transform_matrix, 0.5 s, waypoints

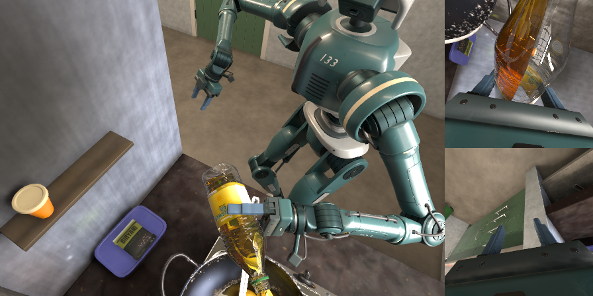R 414 -240 154, 43 -2 -90, -31 93 -17, 60. L 453 338 334, 96 -27 2, 0 6 100, 81. Camera 544 565 896, -17 -59 -79, -97 26 2
right matrix: -0.848 -0.313 0.428 0.414 -0.355 0.935 -0.021 -0.240 -0.394 -0.170 -0.903 0.154; gripper: 0.060
left matrix: 0.269 -0.001 0.963 0.453 0.962 0.057 -0.268 0.338 -0.055 0.998 0.016 0.334; gripper: 0.081

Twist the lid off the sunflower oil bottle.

right matrix: -0.848 -0.312 0.428 0.414 -0.355 0.935 -0.021 -0.240 -0.394 -0.170 -0.903 0.154
left matrix: 0.269 -0.003 0.963 0.453 0.962 0.057 -0.268 0.338 -0.054 0.998 0.018 0.335; gripper: 0.073
